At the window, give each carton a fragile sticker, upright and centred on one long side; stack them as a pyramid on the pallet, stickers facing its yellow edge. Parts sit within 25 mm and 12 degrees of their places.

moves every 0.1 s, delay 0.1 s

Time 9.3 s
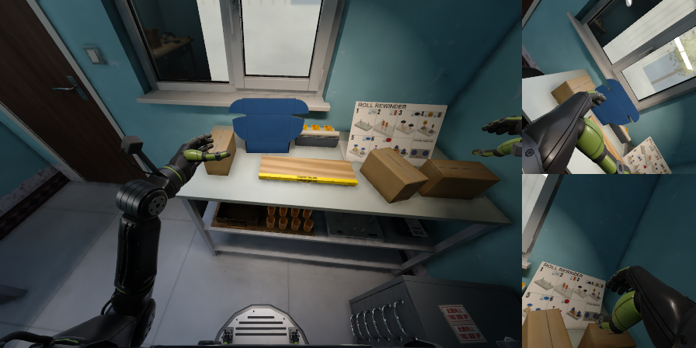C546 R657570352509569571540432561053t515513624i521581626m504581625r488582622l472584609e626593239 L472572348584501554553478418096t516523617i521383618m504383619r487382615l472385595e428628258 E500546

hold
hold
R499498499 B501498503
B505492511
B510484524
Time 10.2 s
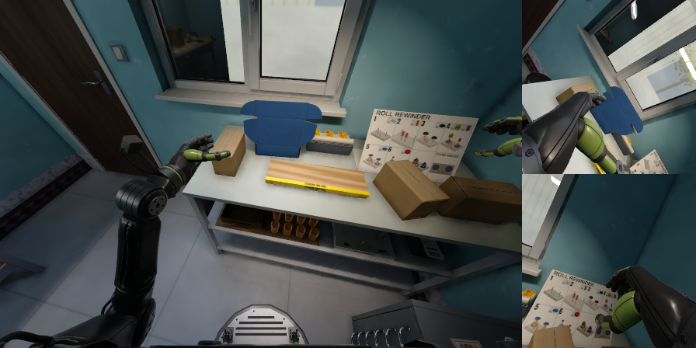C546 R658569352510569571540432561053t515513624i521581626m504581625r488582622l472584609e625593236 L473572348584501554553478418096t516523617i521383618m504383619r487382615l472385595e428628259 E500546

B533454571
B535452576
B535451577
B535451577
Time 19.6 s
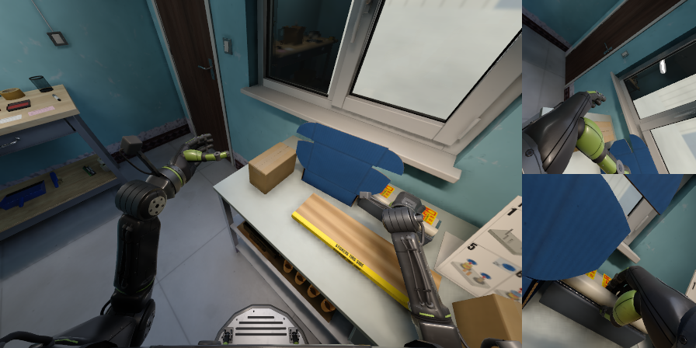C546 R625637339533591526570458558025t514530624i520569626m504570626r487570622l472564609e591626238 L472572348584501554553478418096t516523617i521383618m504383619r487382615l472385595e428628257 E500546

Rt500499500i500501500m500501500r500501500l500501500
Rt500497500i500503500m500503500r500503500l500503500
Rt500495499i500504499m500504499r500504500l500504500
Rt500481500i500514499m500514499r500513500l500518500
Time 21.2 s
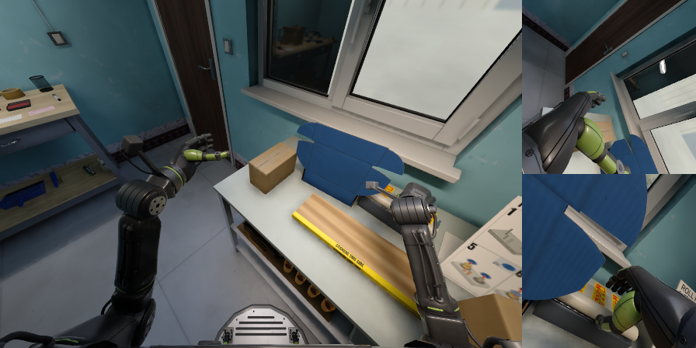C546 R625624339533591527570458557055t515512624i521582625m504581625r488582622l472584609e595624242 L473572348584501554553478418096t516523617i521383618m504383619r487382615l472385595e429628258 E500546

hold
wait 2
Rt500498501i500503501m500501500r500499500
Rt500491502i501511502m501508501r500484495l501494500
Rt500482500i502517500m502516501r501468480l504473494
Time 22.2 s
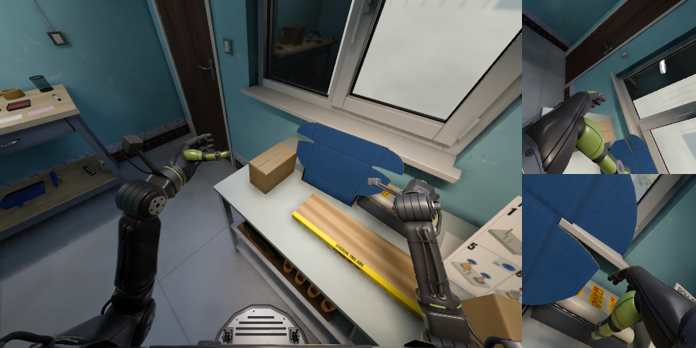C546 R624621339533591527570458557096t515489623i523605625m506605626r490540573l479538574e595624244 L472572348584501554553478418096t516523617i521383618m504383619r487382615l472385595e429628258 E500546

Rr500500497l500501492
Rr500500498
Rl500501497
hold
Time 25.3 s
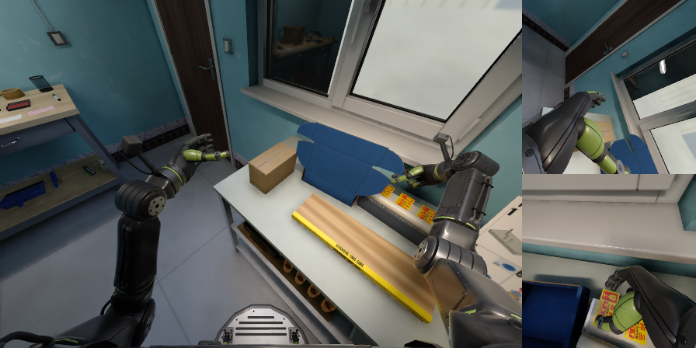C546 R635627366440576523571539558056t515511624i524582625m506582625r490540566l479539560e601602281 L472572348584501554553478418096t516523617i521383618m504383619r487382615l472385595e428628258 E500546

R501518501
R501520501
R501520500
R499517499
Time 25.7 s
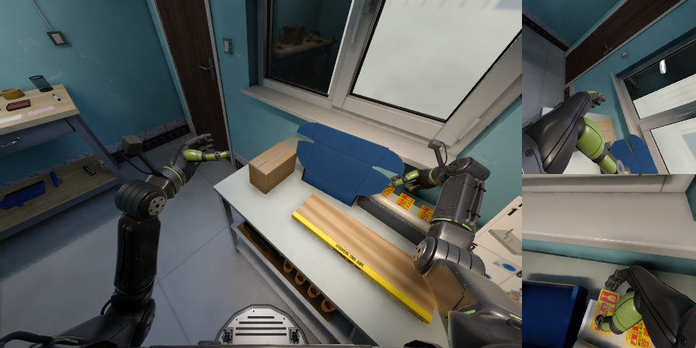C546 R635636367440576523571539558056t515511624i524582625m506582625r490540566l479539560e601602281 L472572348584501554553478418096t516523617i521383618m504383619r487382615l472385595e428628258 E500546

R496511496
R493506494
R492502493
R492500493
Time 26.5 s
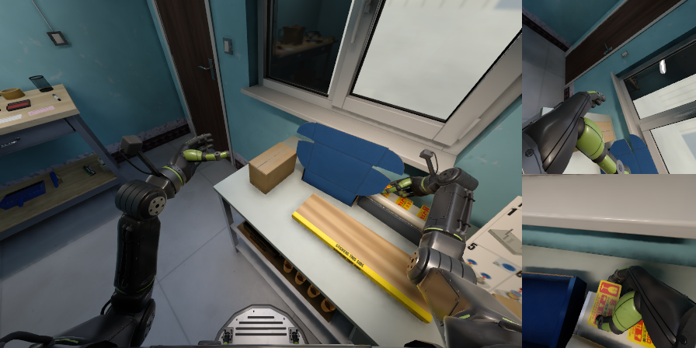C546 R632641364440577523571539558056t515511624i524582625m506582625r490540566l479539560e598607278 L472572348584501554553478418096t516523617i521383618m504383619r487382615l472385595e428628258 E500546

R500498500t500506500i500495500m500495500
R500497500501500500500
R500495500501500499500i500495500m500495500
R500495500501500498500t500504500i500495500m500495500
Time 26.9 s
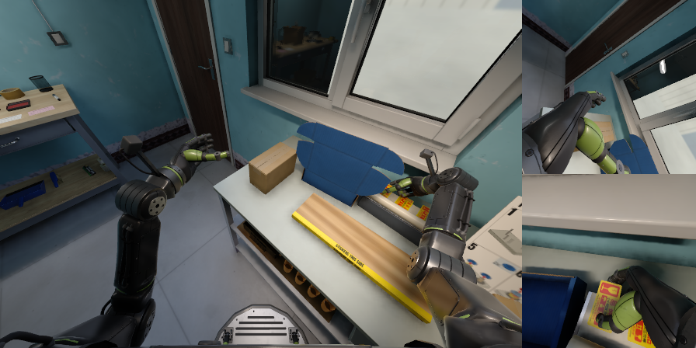C546 R633641364440576523571539558048t515515624i524579625m506579625r490540566l479539560e598607278 L472572348584501554553478418096t516523617i521383618m504383619r487382615l472385595e428628258 E500546

R500495500501500498500t500504500i500495500m500495500
R501495500502500498500i500495500m500495500
R501495500t500503500i500495500m500495500
R501495500501500499500t500504500i500495500m500495500
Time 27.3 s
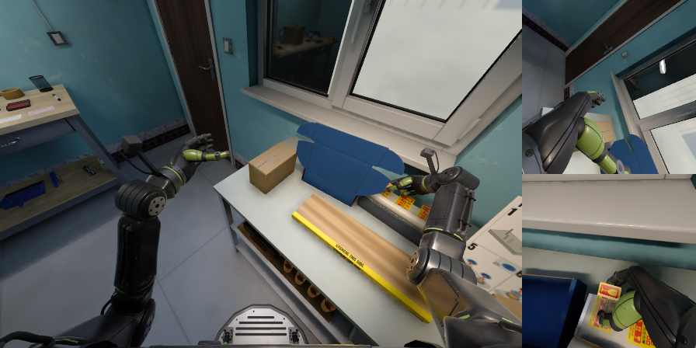C546 R633639365442578525572535559037t515520624i524572625m506572625r490540566l479539560e598608277 L472572348584501554553478418096t516523617i521383618m504383619r487382615l472385595e428628258 E500546

R501495501502500498500i500495500m500495500
R501495501502500498500t500504500i500495500m500495500
R500496501502500498500t500504500i500495500m500495500
R501495501502500498500t500504500i500495500m500495500
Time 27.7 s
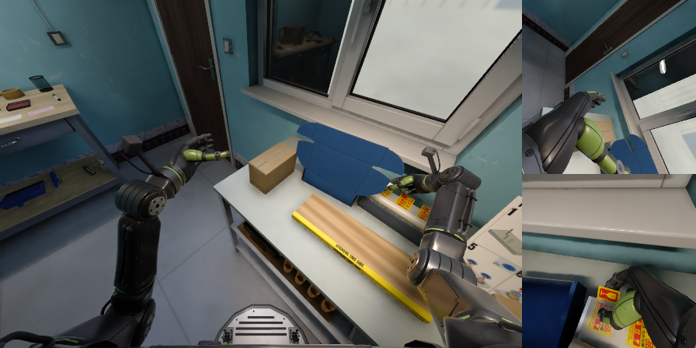C546 R634638365443578526573533560028t515524624i524567625m506566625r490540566l479539560e598608277 L472572348584501554553478418096t516523617i521383618m504383619r487382615l472385595e428628258 E500546

R501495500501500498500t500504500i500495500m500495500
R501495500501500498500t500504500i500495500m500495500
R501496501502500498500t500504500i500495500m500495500
R501496501502500498500t500504500i500495500m500495500
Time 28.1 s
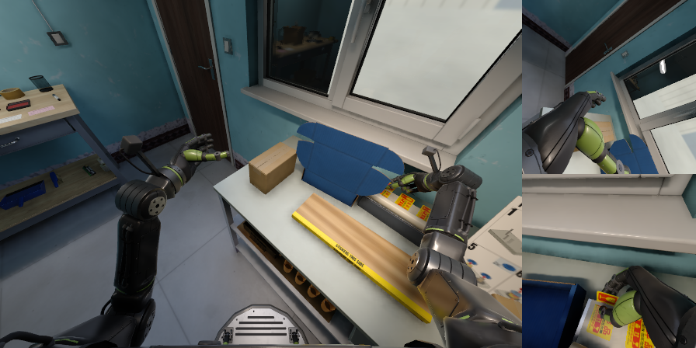C546 R635636366446579528574529561016t515529624i524560625m506560625r490540566l479539560e598608277 L472572348584501554553478418096t516523617i521383618m504383619r487382615l472385595e428628258 E500546

R501496501502500497500t500505500i500495500m500495500
R501496500502500497500t500505500i500495500m500495500
R500497500t500505500i500495500m500495500
R500497500t500505500
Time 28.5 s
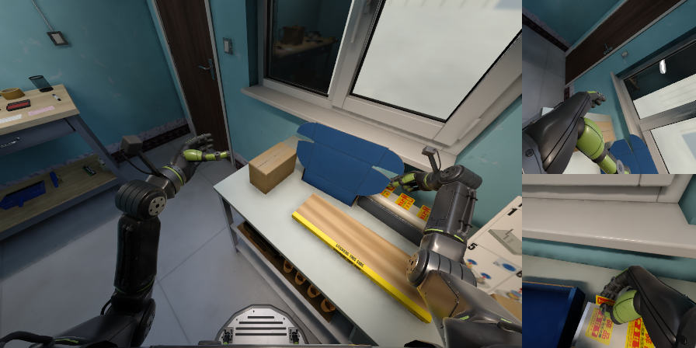C546 R636636367449580530575525561005t515534624i524554626m506554625r490540566l479539560e598608277 L472572348584501554553478418096t516523617i521383618m504383619r487382615l472385595e428628258 E500546

Rt500505500
Rt500505500
Rt500503499i499497499m500498499l500500499
Rt500503498i499496498m500497498r500500498l500500498
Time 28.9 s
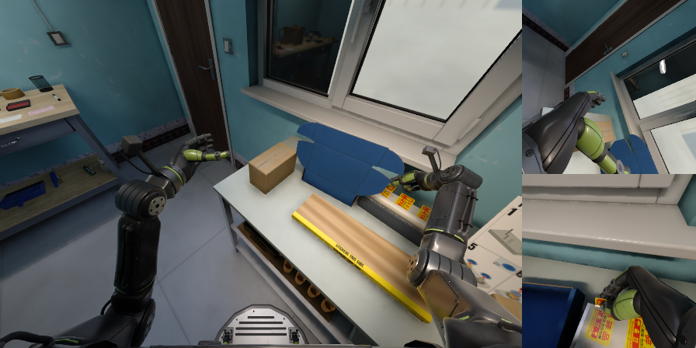C546 R636635367449580530575525561000t515538625i524552626m506551626r490540566l479539560e598608277 L472572348584501554553478418096t516523617i521383618m504383619r487382615l472385595e428628258 E500546

R499497499t500503498r500500497l500500497
R496494496t500506498i499496499m499496499r500500497
R492489492i499497500r500500497l501500498
R488487489r500501498l501500498
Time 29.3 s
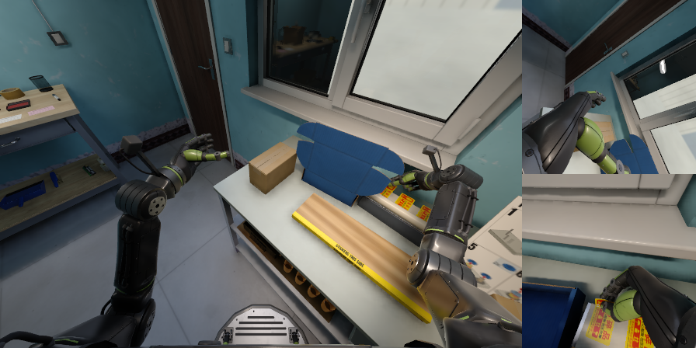C546 R635634366449580530575524561000t515538624i524550625m506550626r490540563l478540557e598609276 L472572348584501554553478418096t516523617i521383618m504383619r487382615l472385595e428628258 E500546

R486484488
R487474490
R489464491501499499500
R493457491502496496500
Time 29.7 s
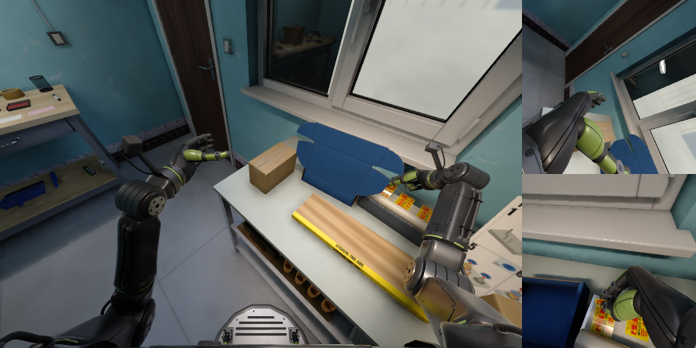C546 R630625362449581531575524561000t515538624i524550626m506549626r490541561l479540555e597611274 L472572348584501554553478418096t516523617i521383618m504383619r487382615l472385595e428628258 E500546

R495456489503492493500
R498460488504489490500
R499467487505487488500
R500472486505487487500
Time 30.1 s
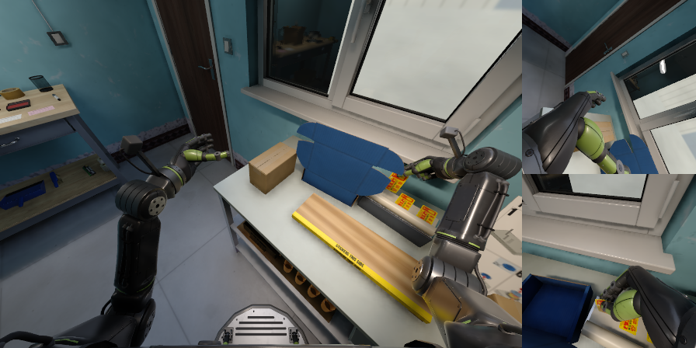C546 R629609358456585529569512571000t515538624i524550626m506549626r490541561l479540555e602609272 L472572348584501554553478418096t516523617i521383618m504383619r487382615l472385595e428628258 E500546

R500473487505487487500
R500473487505487487500
R499474487505487487500
R499474487505487487500
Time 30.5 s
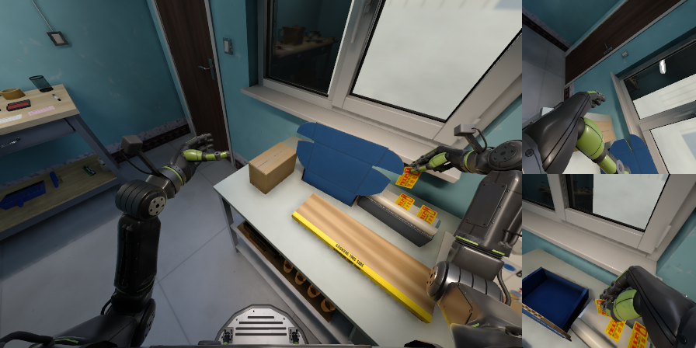C546 R630598353468591528555494583000t515538624i524550626m506549626r490541561l479540555e607607269 L472572348584501554553478418096t516523617i521383618m504383619r487382615l472385595e428628258 E500546

R500473487505487487500
R500473487505487487500
R499474487505487487500
R499474486506487487500
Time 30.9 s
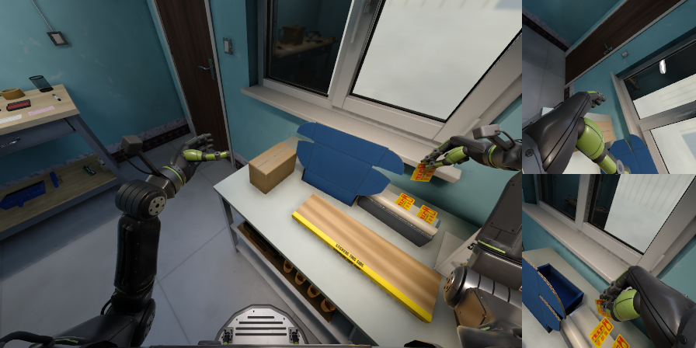C546 R630588348479593529538480590000t515538624i524550626m506549626r490541561l479540555e610604266 L472572348584501554553478418096t516523617i521383618m504383619r487382615l472385595e428628258 E500546

R500474486505487487500
R500474486505487487500
R499473487505487487500
R499474487505487487500
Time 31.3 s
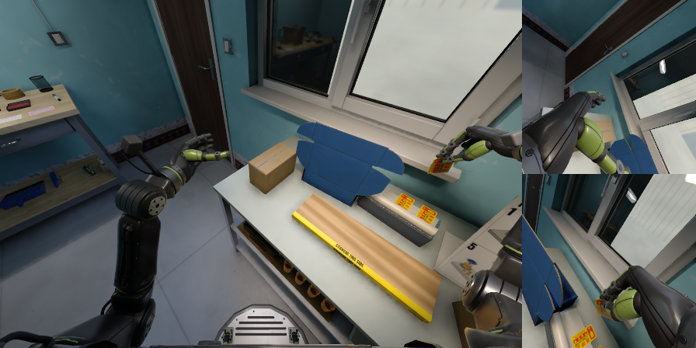C546 R631576342494594534511467594000t515538624i524550626m506549626r490541561l479540555e616599263 L472572348584501554553478418096t516523617i521383618m504383619r487382615l472385595e428628258 E500546

R500474486505487487500
R500474486505487487500
R500474486506487487500
R500475487505487487500
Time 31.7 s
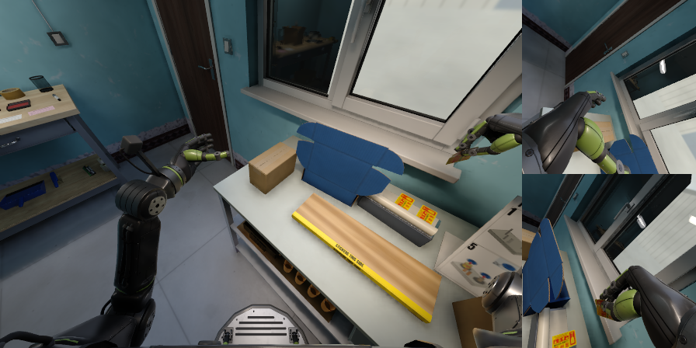C546 R632567338503592540489461591000t515538624i524550626m506549626r490541561l479540555e620596262 L472572348584501554553478418096t516523617i521383618m504383619r487382615l472385595e428628258 E500546

R500477487505488488500
R499481489504491491500
R499486493502494494500
R499492496501497497500
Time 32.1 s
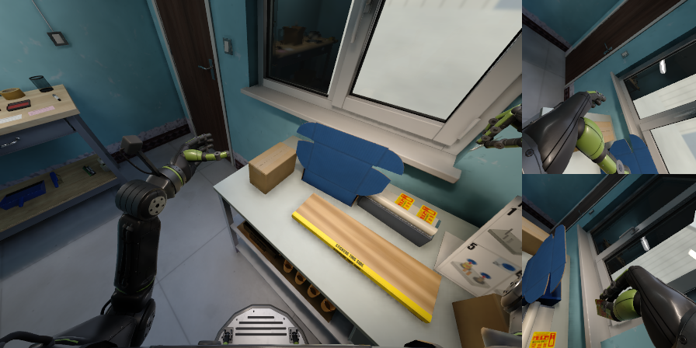C546 R632557333512587547467458585000t515538624i524550626m506549626r490541561l479540555e623591261 L472572348584501554553478418096t516523617i521383618m504383619r487382615l472385595e428628258 E500546

R499497498
hold
hold
hold
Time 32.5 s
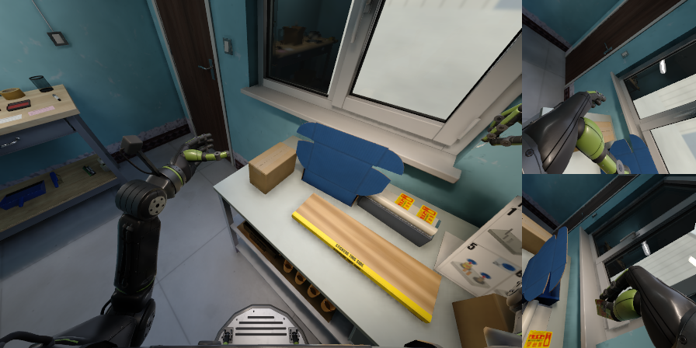C546 R632556333513587549463459583000t515538624i524550626m506549626r490541561l479540555e624590260 L472572348584501554553478418096t516523617i521383618m504383619r487382615l472385595e428628258 E500546

B500499495
B499498486
B499497475
B498496464
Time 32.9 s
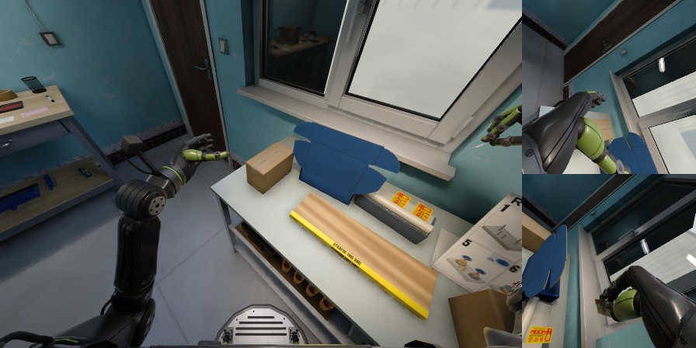C546 R632556332513587548464459583000t515538624i524550626m506549626r490541561l479540555e623590261 L472572348584501554553478418096t516523617i521383618m504383619r487382615l472385595e428628257 E500546

B498495455
B497494447
B497493439
B496492433
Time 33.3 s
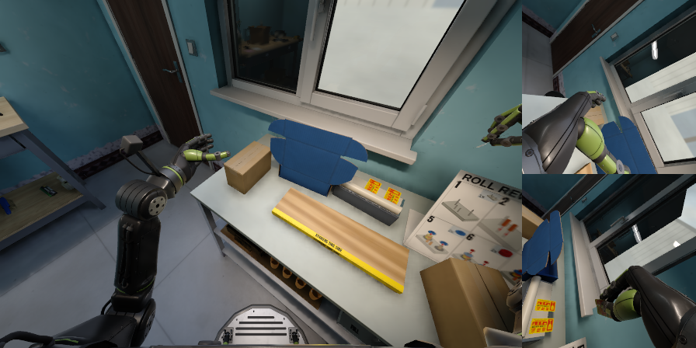C546 R632556332513587548464459583000t515538624i524550626m506549626r490541561l479540555e624590260 L472572348584501554553478418096t516523617i521383618m504383619r487382615l472385595e428628258 E500546

B496491428
B496491424
B496491421
B495491419
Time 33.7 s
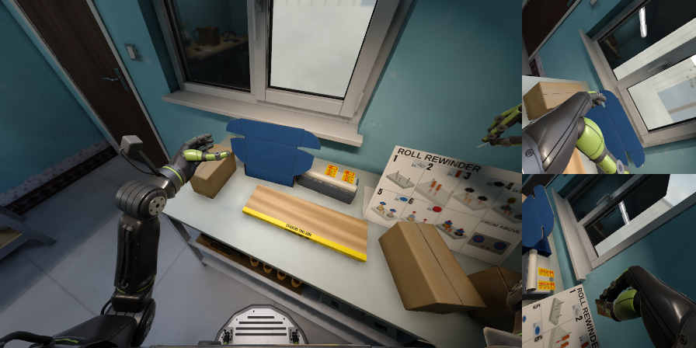C546 R632556332512587548464459583000t515538624i524550626m506549626r490541561l479540555e622590264 L472572348584501554553478418096t516523617i521383618m504383619r487382615l472385595e427628256 E500546

B495490419
B495491421
B496491423
B496492427
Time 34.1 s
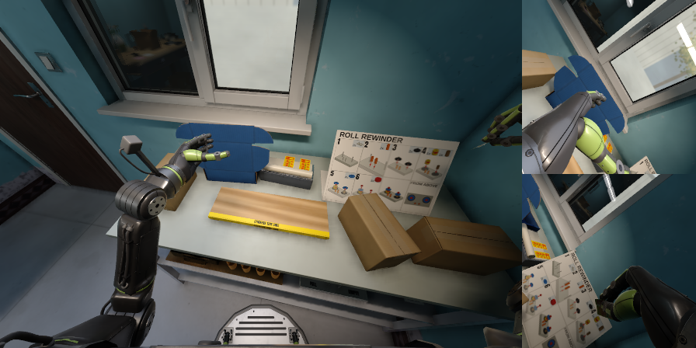C546 R632556332512587549464458583000t515538624i524550626m506549626r490541561l479540555e623590260 L472572348584501554553478418096t516523617i521383618m504383619r487382615l472385595e428628258 E500546

Rm500496498r500500499 B496492434
B497493441
B498494448
B498495456
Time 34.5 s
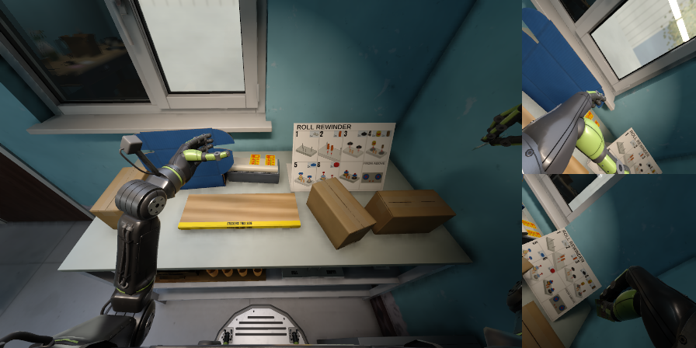C546 R632556333512587549464458583000t515538624i524550626m506549626r490541561l479540555e622590263 L472572348584501554553478418096t516523617i521383618m504383619r487382615l472385595e427628257 E500546

B498496465
B498497476
B499498486
hold
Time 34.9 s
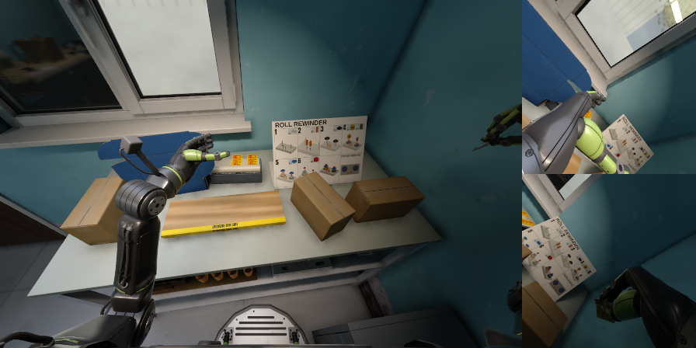C546 R632556333512587549464458583000t515538624i524550626m506549626r490541560l479540555e623590261 L472572348584501554553478418096t516523617i521383618m504383619r487382615l472385595e428628258 E500546

hold
hold
hold
hold
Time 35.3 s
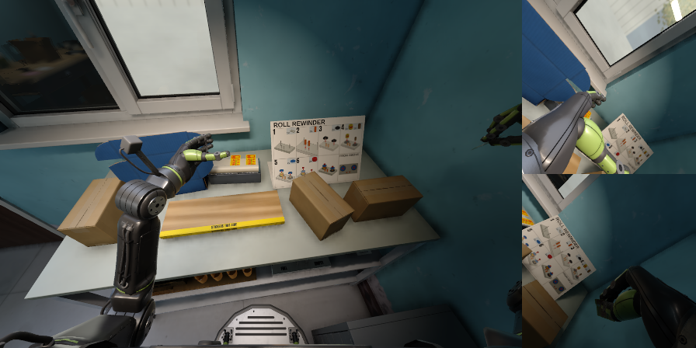C546 R632556333513587548464459583000t515538624i524550626m506549626r490541560l479540555e624590260 L472572348584501554553478418096t516523617i521383618m504383619r487382615l472385595e428628258 E500546

R493504499500499499500
R484512500500497497500
R473522501501495494500
R464530501502493492500
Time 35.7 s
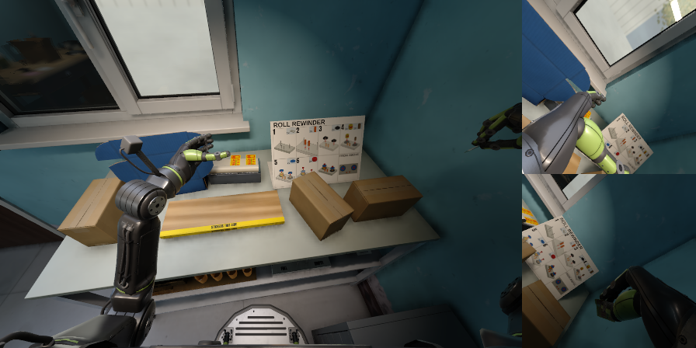C546 R628560333514586549460460582000t515538624i524550626m506549626r490541560l479540555e622592260 L472572348584501554553478418096t516523617i521383618m504383619r487382615l472385595e428628258 E500546

R460534500502493491500
R460536498503493491500
R461537494505493491500
R464538489507493490500e464541476
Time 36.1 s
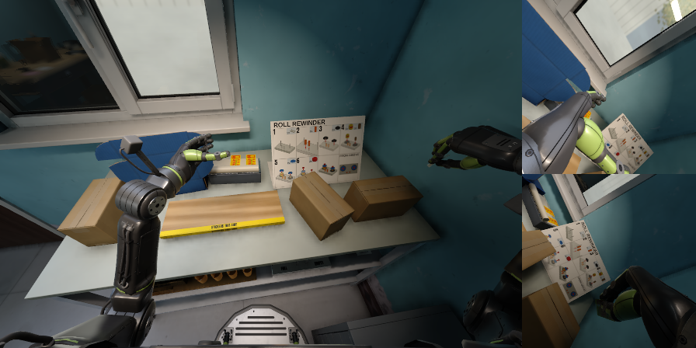C546 R612575333520582554447463576000t515538624i524550626m506549626r490541560l479540555e613606256 L472572348584501554553478418096t516523617i521383618m504383619r487382615l472385595e428628258 E500546

R472535482510495490500e456542466
R481531475514498491500
R496523468516500492500
R510520464516500493500
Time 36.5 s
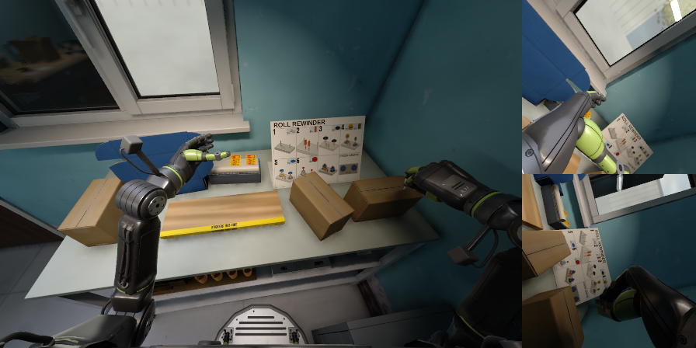C546 R603590324529565570436458565000t515538624i524550626m506549626r490541560l479540555e589627235 L473572348584501554553478418096t516523617i521383618m504383619r487382615l472385595e429628258 E500546

R521526469512497492500e461511456
R527536477508493490500e480500458
R529542485504490488500e501492463
R529544491500488487500
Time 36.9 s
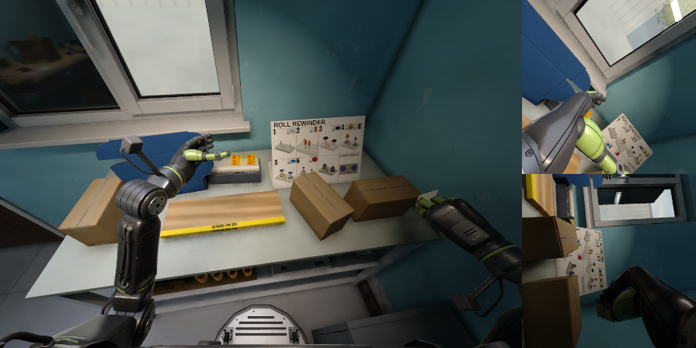C546 R614604314530551581425460553000t515538624i524550626m506549626r490541560l479540555e580628217 L473572348584501554553478418096t516523617i521383618m504383619r487382615l472385595e429628258 E500546

R527543496497487487500
R524542499496486488500
R523542501494486488500
R522541502494487488500
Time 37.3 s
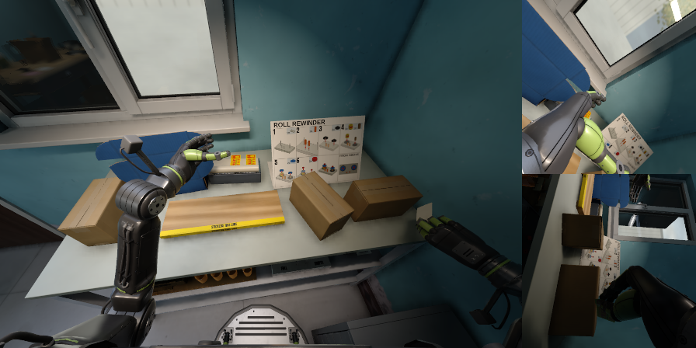C546 R623621313523551583412475540000t515538624i524550626m506549626r490541560l479540555e585626215 L472572348584501554553478418096t516523617i521383618m504383619r487382615l472385595e428628258 E500546

R521539503493487488500
R520536503493488489500
R515528502495491491500
R509518501497494494500
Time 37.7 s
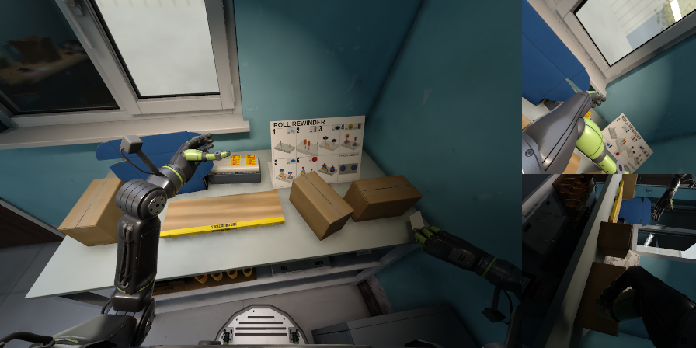C546 R633639314516555582403494523000t515538624i524550626m506549626r490541560l479540555e597621220 L472572348584501554553478418096t516523617i521383618m504383619r487382615l472385595e428628258 E500546

R503508500498497497500
R500501500
hold
hold
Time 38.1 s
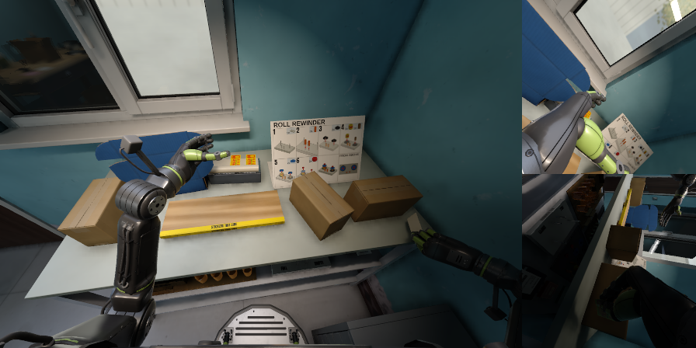C546 R634641315515556581402497520000t515538624i524550626m506549626r490541560l479540555e599620221 L472572348584501554553478418096t516523617i521383618m504383619r487382615l472385595e428628258 E500546

hold
R499499501 B500500499
R497499503500499500500 B500500497
R495498505 B500500494
R494498507500499500500 B500500492
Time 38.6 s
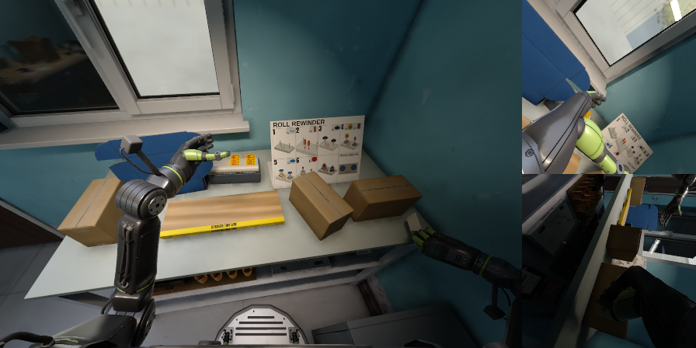C546 R633641315515556581402497520000t515538624i524550626m506549626r490541560l479540555e599620222 L472572348584501554553478418096t516523617i521383618m504383619r487382615l472385595e428628258 E500546

R493499509500498500500 B500500490
R492499510500497500500 B500500489
R491499511500497500500 B500500487
R489498513500497500500 B500500485
